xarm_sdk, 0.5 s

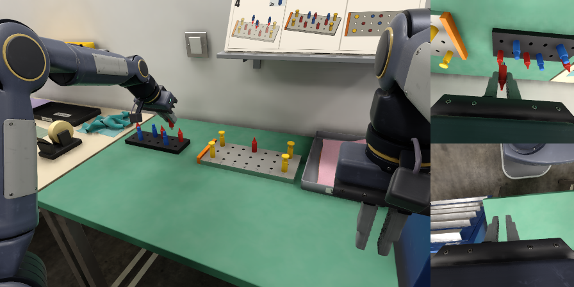R 285 -253 172, 0 0 -100, 0 100 0, 13. L 630 289 114, 57 0 -82, 0 100 0, 14. Base. Camera 4 -190 451, 77 40 -49, 43 -90 -7
right.set_servo_cartesian([284.9, -253.5, 172.2, 179.9, 0.0, 179.8])
right.set_gripper_position(102)
left.set_servo_cartesian([629.9, 288.7, 113.6, 179.9, 34.9, 179.7])
left.set_gripper_position(112)
base.move(0.0, 0.0, 0.0)

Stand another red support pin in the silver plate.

right.set_servo_cartesian([284.9, -253.7, 172.1, 179.8, 0.0, 179.8])
left.set_servo_cartesian([637.1, 189.0, 114.3, 179.9, 34.9, 179.7])
left.set_gripper_position(4)
base.move(0.0, -0.2, 0.0)
